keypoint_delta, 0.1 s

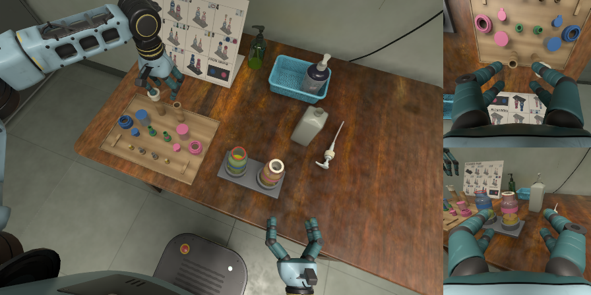R 179 579 52, 3 7 100, 100 1 -3, 81, tips 18 -49 131, 19 49 131, -19 49 131, -19 -49 131. L -164 514 422, 0 100 -1, -96 1 29, 44, tips 18 30 131, 19 -30 131, -19 -30 131, -19 30 131. Base. Camera 711, 1 91 41, 100 -1 0

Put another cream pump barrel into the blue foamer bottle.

R500500500500500500500500500t500500500i500500500m500500500r500500500 L453507532496499507502500496t500500500i500500500m500498500r500501500 B500500500
